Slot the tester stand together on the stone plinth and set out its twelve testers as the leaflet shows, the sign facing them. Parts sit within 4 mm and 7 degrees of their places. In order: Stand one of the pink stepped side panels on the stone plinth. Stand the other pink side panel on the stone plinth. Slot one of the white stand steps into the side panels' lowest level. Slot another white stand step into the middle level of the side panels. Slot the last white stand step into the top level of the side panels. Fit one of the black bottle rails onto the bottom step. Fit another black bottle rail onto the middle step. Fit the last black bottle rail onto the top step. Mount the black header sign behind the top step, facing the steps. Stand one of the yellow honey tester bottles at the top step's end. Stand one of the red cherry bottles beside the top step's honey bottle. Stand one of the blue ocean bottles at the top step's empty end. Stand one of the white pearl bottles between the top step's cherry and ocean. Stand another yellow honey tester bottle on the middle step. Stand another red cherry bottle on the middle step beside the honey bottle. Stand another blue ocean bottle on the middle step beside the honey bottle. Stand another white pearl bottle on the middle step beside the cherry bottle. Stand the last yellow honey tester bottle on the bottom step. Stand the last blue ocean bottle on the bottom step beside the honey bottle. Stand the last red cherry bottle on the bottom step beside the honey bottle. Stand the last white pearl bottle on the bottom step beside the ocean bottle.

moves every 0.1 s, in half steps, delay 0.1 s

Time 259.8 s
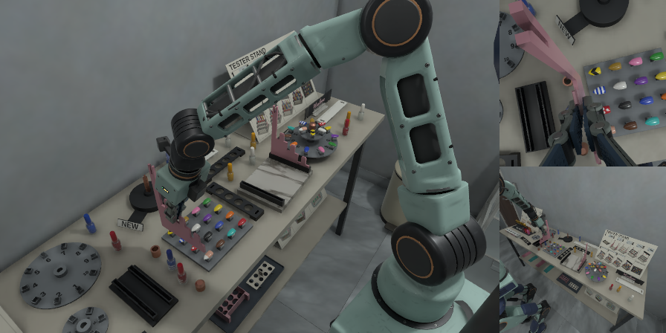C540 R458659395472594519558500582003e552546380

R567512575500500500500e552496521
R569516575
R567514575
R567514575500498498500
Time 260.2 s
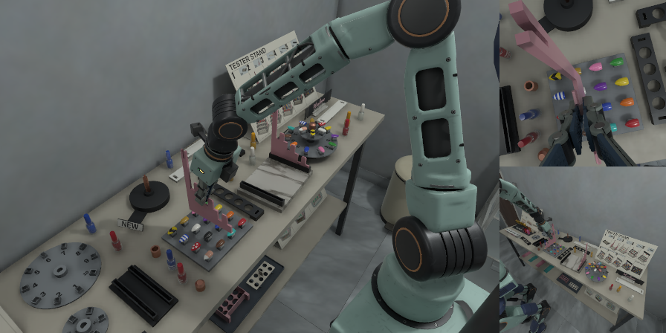C540 R473662411472594519557501582003e563545384

R567514575
R567516575e550512527
R567514577e553514531
R565514575500498500500e551516529
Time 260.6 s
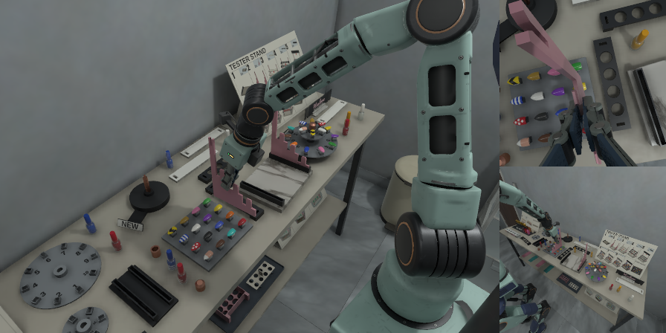C540 R486665426472594519556500583003e571547388

R567514575
R562512566
R553510557502498500500
R536508540
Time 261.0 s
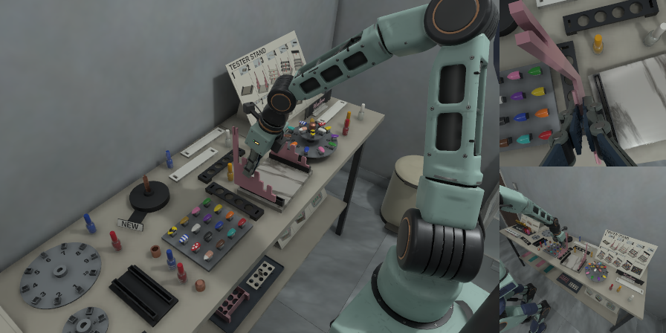C540 R501668443472594518555500584003e584552395

R524504524
R511502511
hold
hold
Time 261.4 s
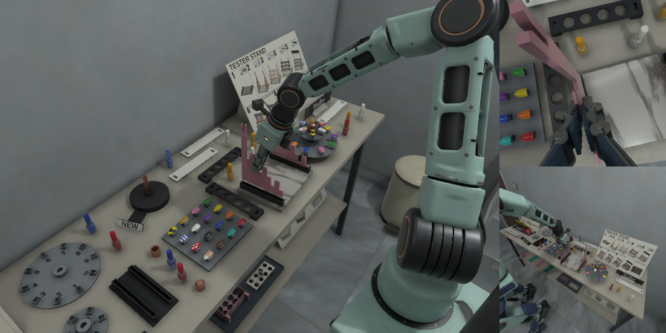C540 R504669446472594519555500584003e586553396

hold
R500506498500498500500
R498514498
R498518500
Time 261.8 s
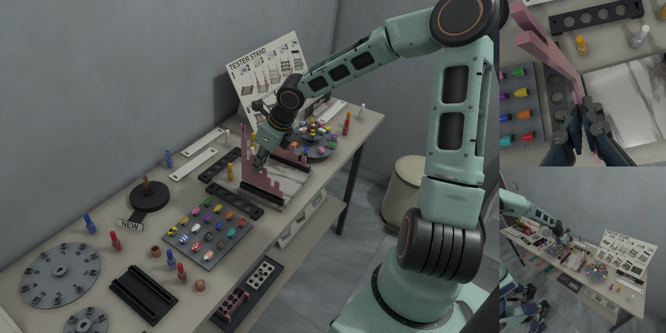C540 R504670446471594519554500584003e586553397

R498518500
R500520500
R500524500
R498522500
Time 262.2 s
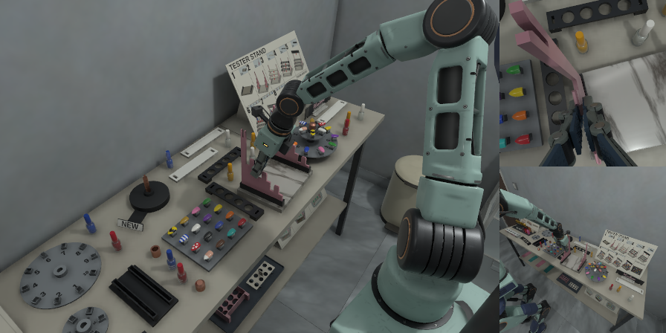C540 R503675446471594518554500584003e583555399

R500516500
R500508500
Re507506509
hold
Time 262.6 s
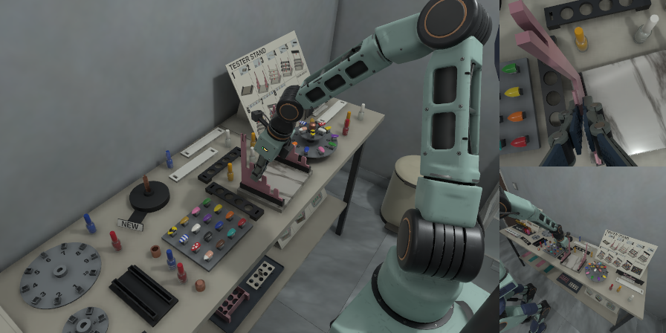C540 R503677446472594519554500584003e583555400

hold
R500504500500500500514
hold
hold
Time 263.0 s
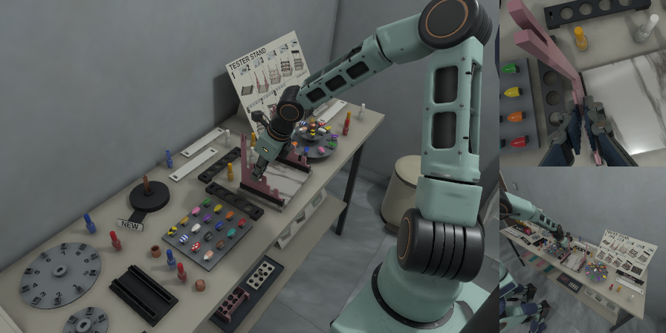C540 R503677446472594519554500584016e583556401

hold
R500496500
R504482496
R511464493
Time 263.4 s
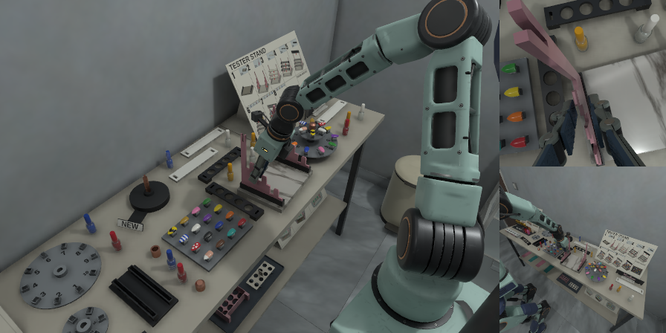C540 R503677446472594519554500584020e583556401

R517444490
R519434488
R513440487498502500500
R505450490496508500500
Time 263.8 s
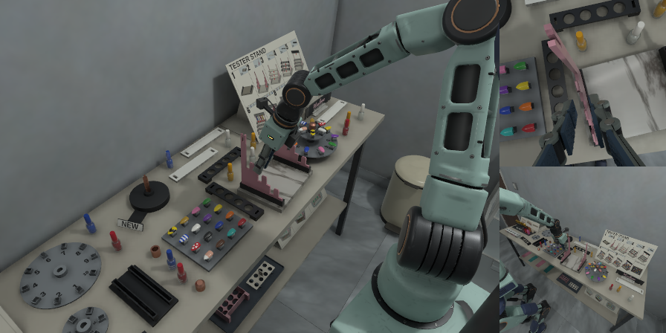C540 R507664443472594519554499584020e589551393

R494466495496520498500
R486478497496530496500
R480486496495534493500
R478488498495536493500
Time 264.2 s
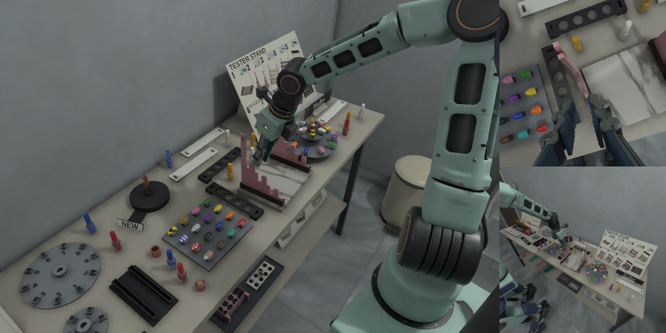C540 R505657442477595521567500574020e586546387

R478490498496536496500
R476490498496534496540
R478492500494534495500
R478494502494534497500e473510513
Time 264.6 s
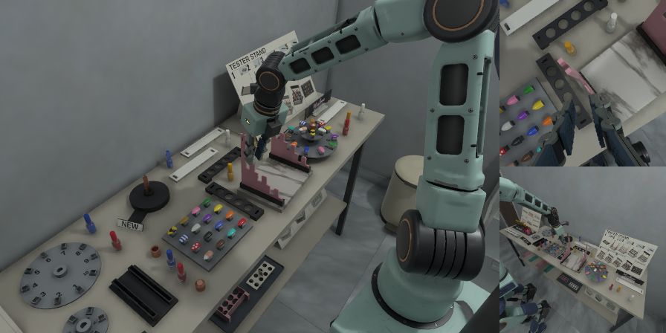C540 R500655441487597522586500551031e574545386

R478496502494534499500
R478496502494534499500
R476498502494534497500
R476500502494534497500
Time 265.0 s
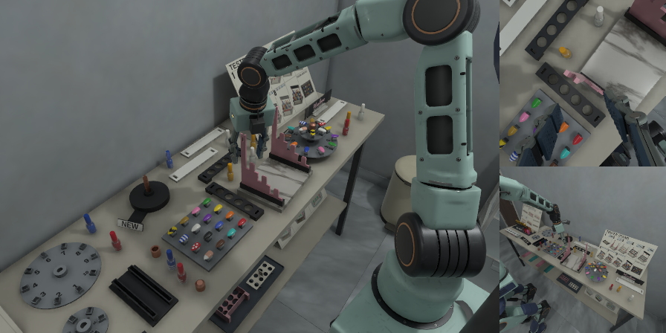C540 R495654442494598519596501526060e568548389

R478502504494534497500
R473504505494536497500
R453512512494534499500
R430522519494534501500
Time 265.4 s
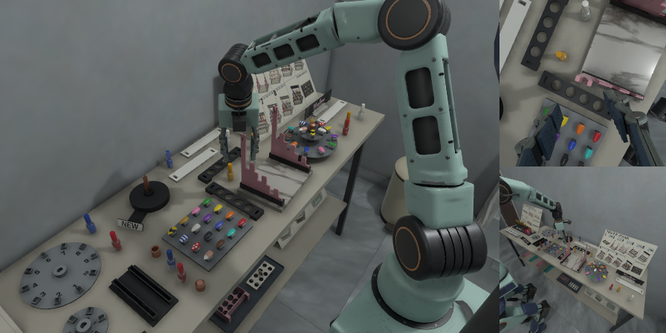C540 R488655443500599515600500500060e559552394

R421532525494534501500
R419534524494534501500e430564543
R426532521496532502500e434564536
R438528518498526502500
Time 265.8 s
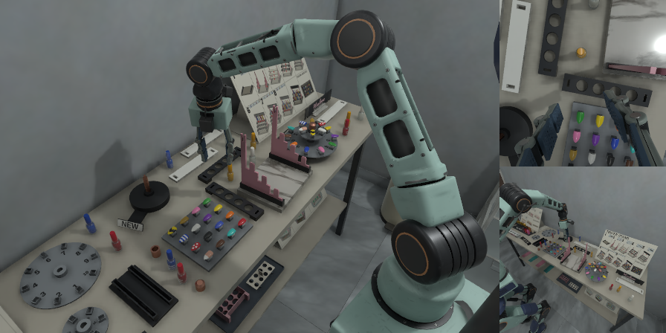C540 R473661447502599510597500477060e547563401

R456520514498518502500
R473512509500510502500
R487506505
hold
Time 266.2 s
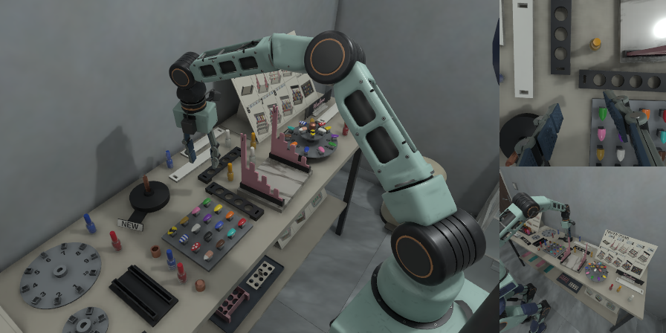C540 R464665450503600508594500466060e537573405

R498498502500500500500
R500498502
hold
hold
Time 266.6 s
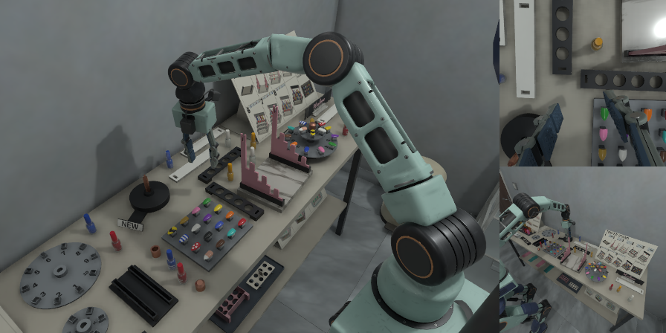C540 R464665450503600508594500466060e537573405

B502497501
B504491504
B508485507
B511480510
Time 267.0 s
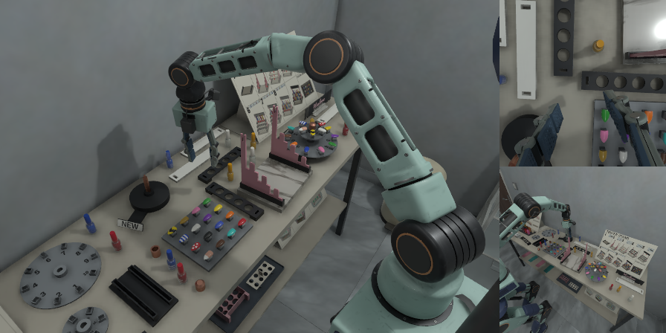C540 R464665452503600508594500467060e537573408

B513475512
B515470514
B517468515
B518466516
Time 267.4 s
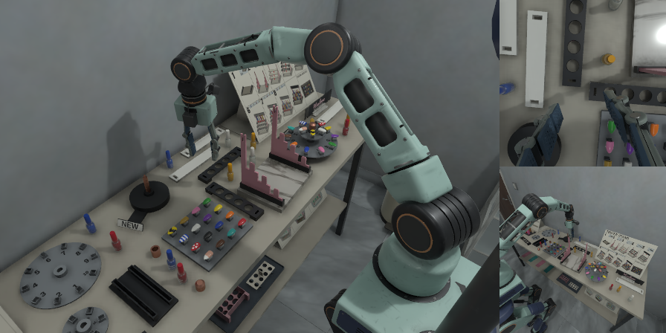C540 R464665461503600508596500471060e539573419

B519465516
B518465516
B517467515
B516470514
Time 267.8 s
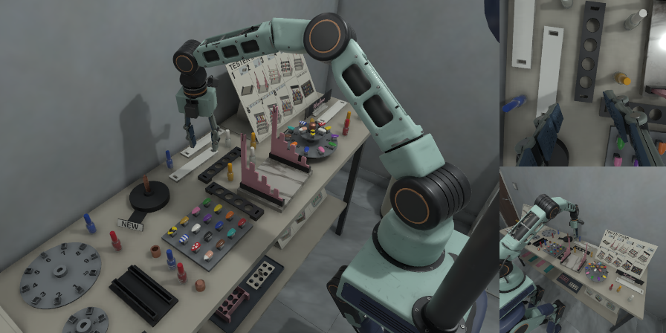C540 R463665470502600508597500475060e539573430

B514474512
B512478511
B509483508
B506489505
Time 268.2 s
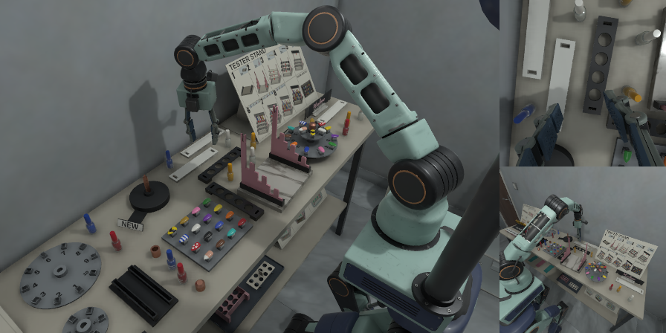C540 R462665478502600508598500478060e540573441

B502495502
hold
hold
hold
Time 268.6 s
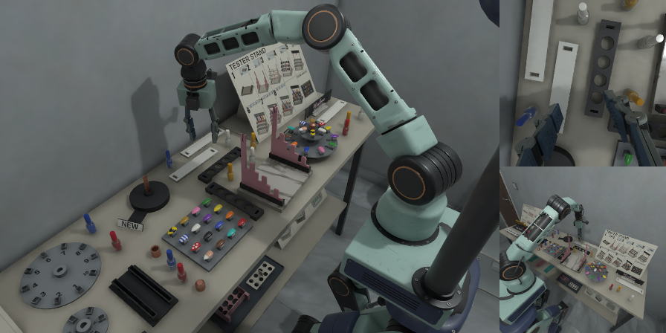C540 R462665479502600508598500479060e540573444

hold
R492510499498506500500
R484524500498514500500
R472540501496524502500
R464550503496530504500
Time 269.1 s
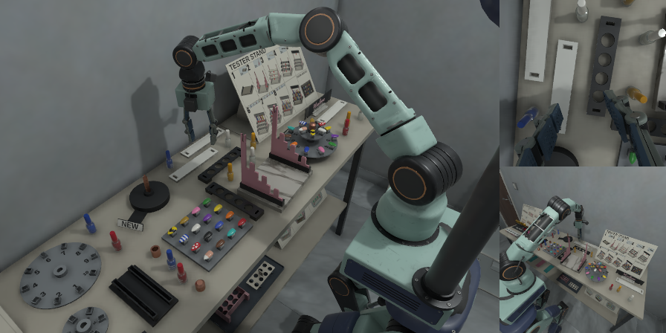C540 R459669479502600507596500472060e536577444

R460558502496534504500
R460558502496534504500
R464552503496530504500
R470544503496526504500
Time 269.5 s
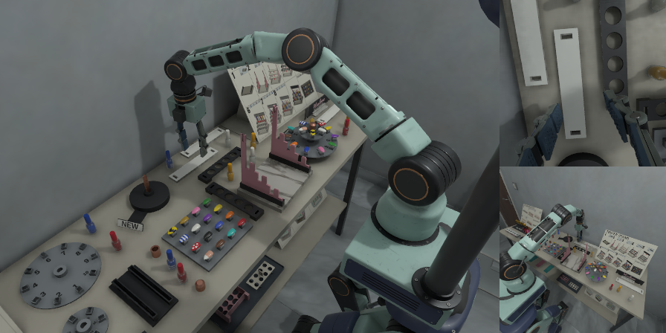C540 R452679479502600503587500451060e529587445

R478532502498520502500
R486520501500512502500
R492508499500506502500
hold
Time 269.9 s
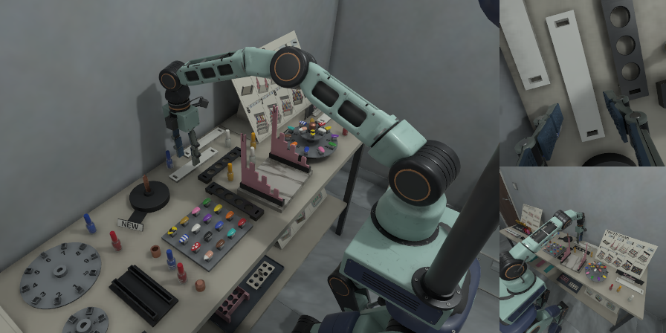C540 R447687480500600500579500438060e524596445

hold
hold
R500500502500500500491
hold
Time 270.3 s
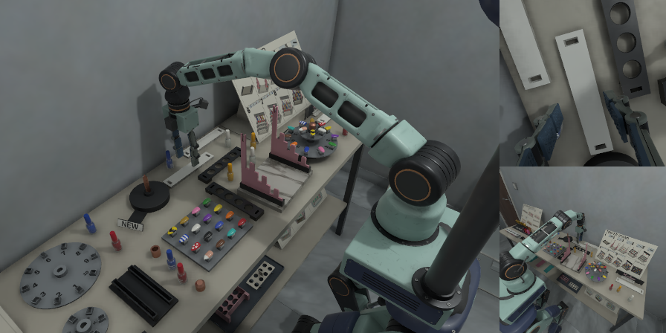C540 R446687480500600500578500438059e524596445

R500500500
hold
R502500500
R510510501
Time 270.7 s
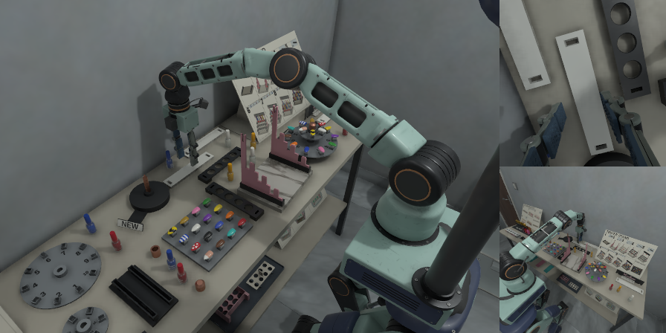C540 R446687480500600500578500438051e524596445

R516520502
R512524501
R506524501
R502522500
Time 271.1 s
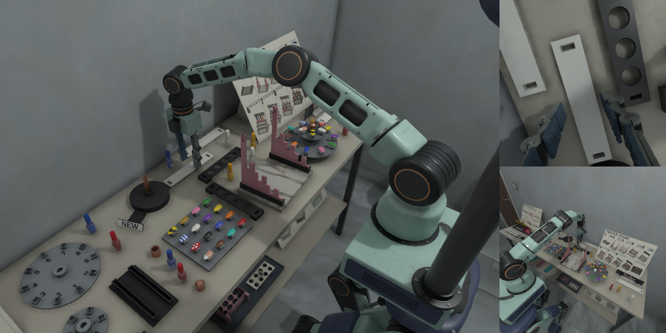C540 R449690480500600500578500438051e525595446

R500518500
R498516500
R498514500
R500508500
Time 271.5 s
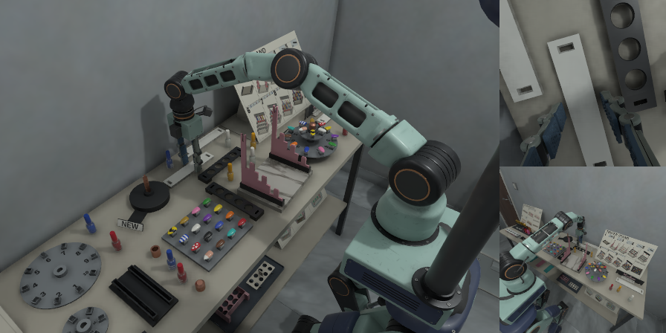C540 R449695480500600500578500438051e524597446

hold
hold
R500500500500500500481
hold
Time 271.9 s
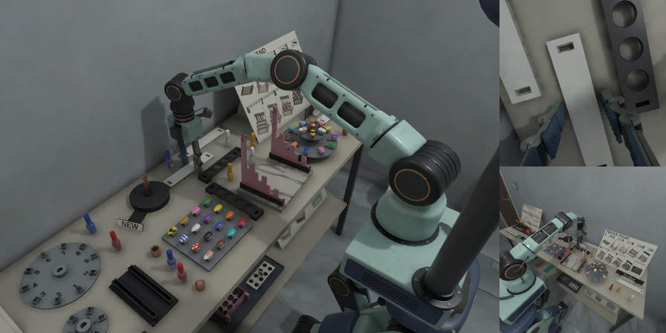C540 R449695480500600500578500438049e524597446

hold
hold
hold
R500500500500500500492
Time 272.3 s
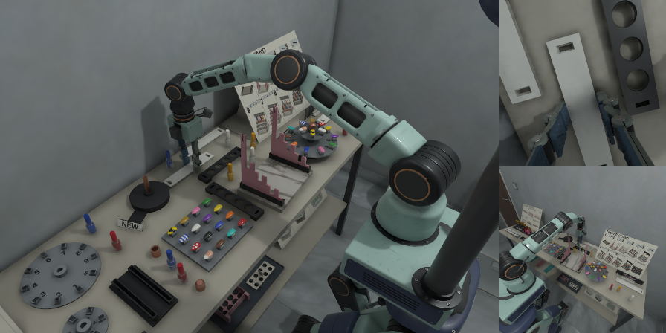C540 R449695480500600500578500438038e524597446

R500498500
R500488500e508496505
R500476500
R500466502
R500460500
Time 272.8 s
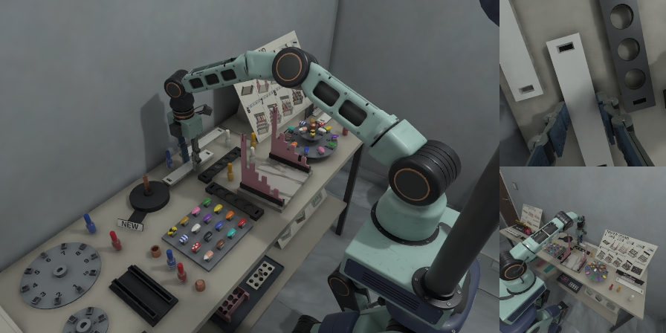C540 R449691480500600500578500438038e526596446

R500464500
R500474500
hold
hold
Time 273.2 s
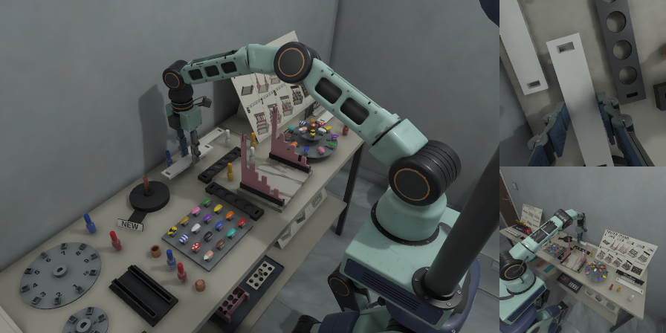C540 R449685480500600500578500438038e526593446

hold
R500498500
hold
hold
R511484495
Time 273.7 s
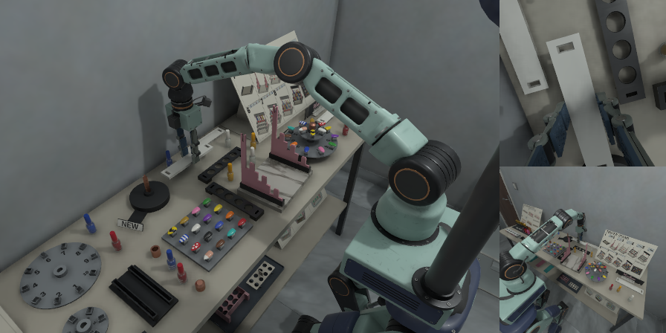C540 R449685480500600500578500438038e526593446

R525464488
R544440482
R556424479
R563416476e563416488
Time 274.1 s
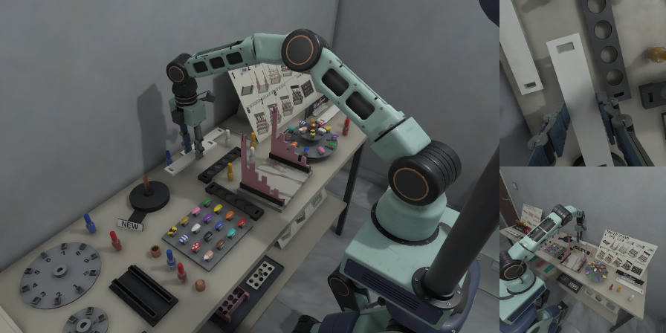C540 R454678478500600501578501438038e532583445

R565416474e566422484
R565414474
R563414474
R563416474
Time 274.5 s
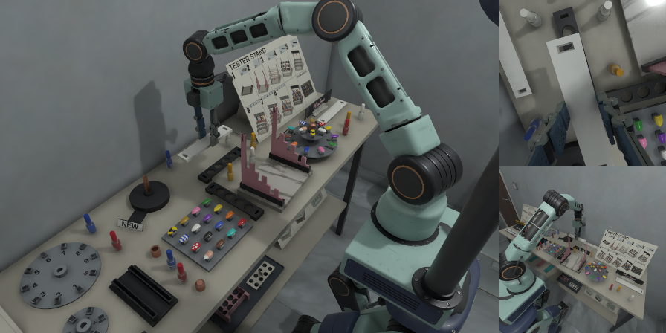C540 R469658472499600501579501438038e549561439

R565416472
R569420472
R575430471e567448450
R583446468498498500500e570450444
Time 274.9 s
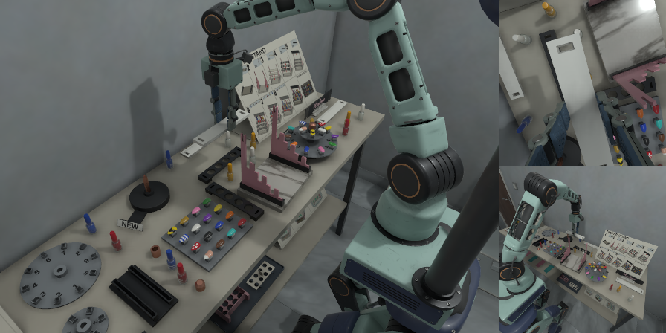C540 R484641466499600501579501438038e563548428

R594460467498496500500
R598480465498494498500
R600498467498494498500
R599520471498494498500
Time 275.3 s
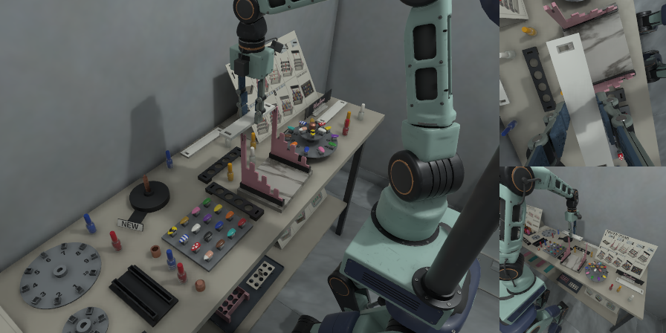C540 R504634459499600501581501441038e577538411

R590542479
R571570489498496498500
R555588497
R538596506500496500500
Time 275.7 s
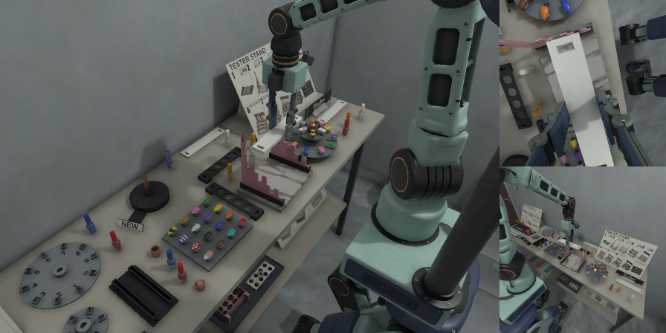C540 R521643455500600500582500443038e580536402

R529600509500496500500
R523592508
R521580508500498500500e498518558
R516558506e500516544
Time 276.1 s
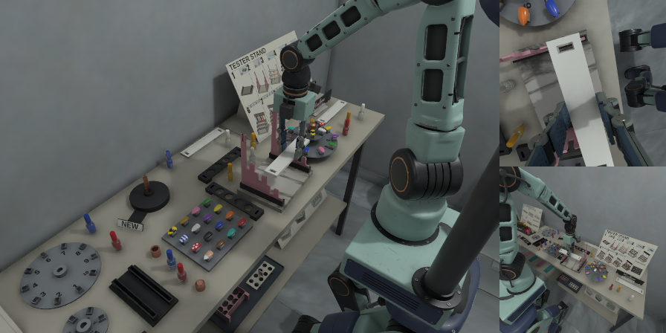C540 R528667457500600499584499445038e579540417

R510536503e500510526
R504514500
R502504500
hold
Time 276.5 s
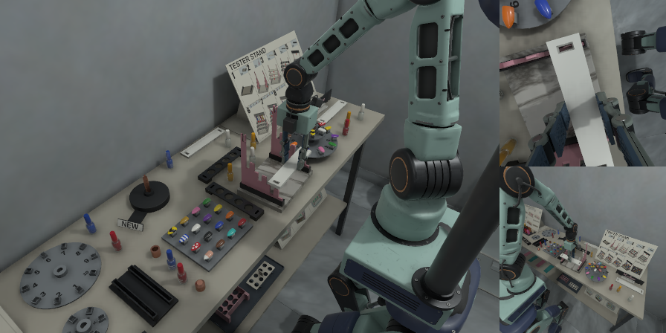C540 R530673457500600500584500446038e579541420

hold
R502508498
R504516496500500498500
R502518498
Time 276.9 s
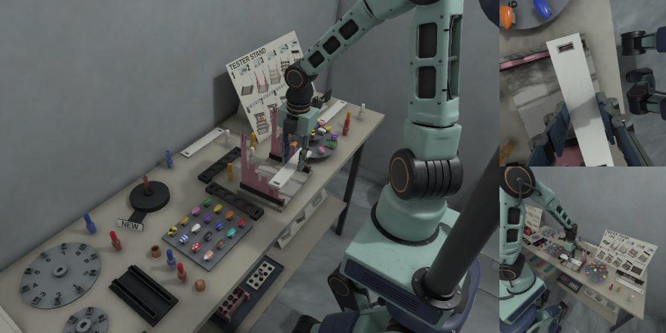C540 R531675457501600499584499445038e578542421

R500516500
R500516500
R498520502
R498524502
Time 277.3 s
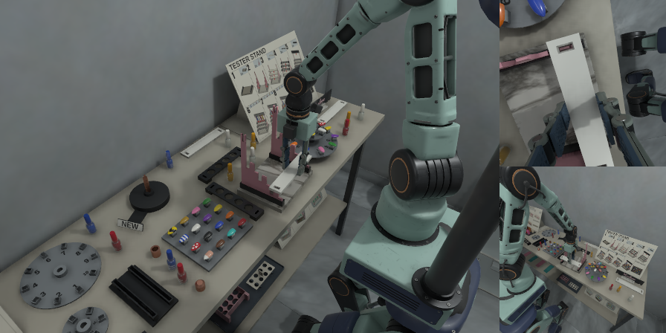C540 R531679457501600500584499446038e577543423

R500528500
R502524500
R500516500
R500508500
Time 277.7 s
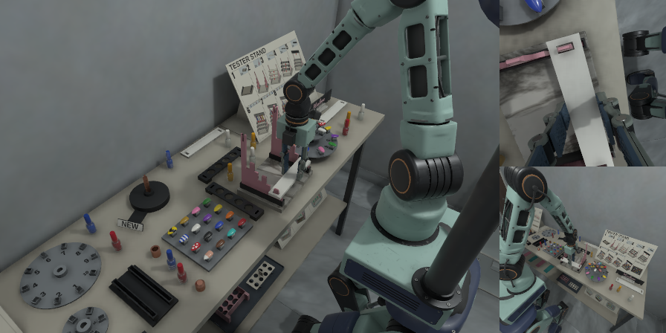C540 R531684457501600499584499445038e575545428

hold
hold
R500502500500500500512
hold
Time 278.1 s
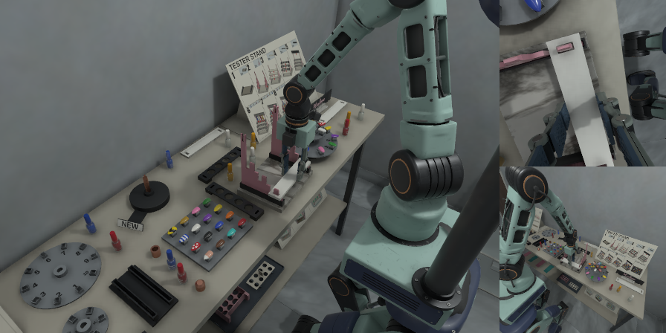C540 R531685457501600500584499445040e575545428

hold
hold
R500496500
R500480502
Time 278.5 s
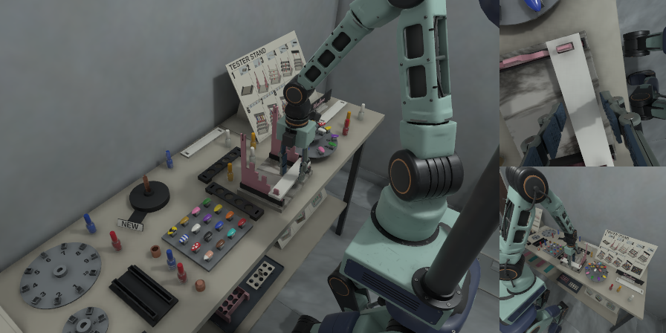C540 R531685457501600500584499445050e575545428

R503462506
R516450524
R526442545
R536438560500500502500e536488481
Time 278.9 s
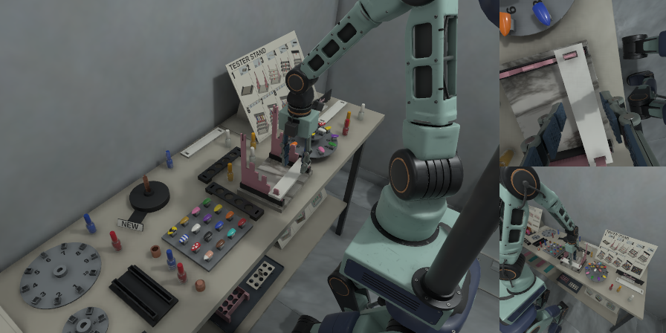C540 R534674463501600500584500445050e579542422

R540438568e533492487
R543448576500502500500e526500498
R545460581500502500496e521506514
R548476587500502500500e521512530
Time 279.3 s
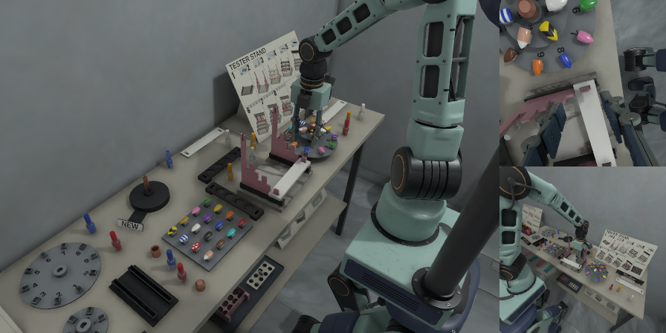C540 R541664476500600500583500445050e585541421

R547490593502502502500e522518544
R545504595e521526554
R543510593502504500500e519532556
R543516593502504500500e519536558
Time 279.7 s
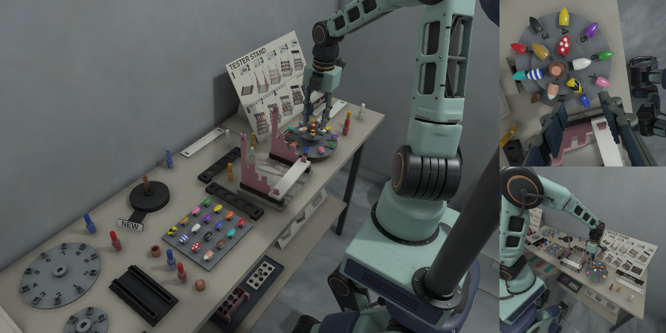C540 R553662499498600500582501443046e590547433

R541518594e519540558
R541520594504502502500e518544560
R539524592
R539530592
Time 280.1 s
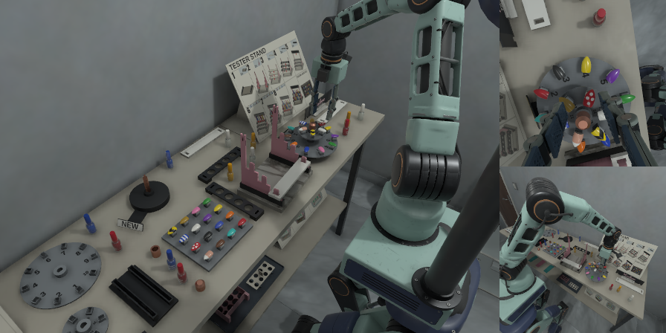C540 R561666517497600501581503442046e594554443

R537536592502502500500
R534540590
R534542590504502500500
R530546587
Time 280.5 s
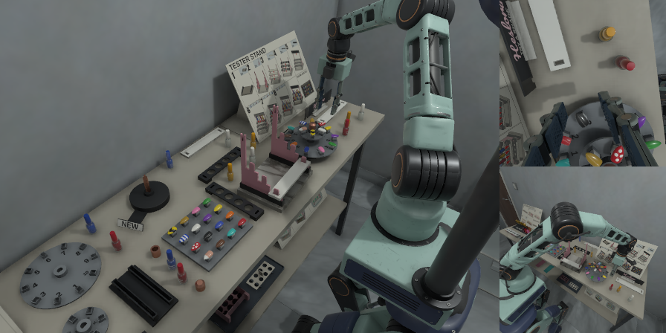C540 R570675539497600501581504441046e595572460

R530548585e505588555
R527544579502500502500
R524538567
R514526548504502500500
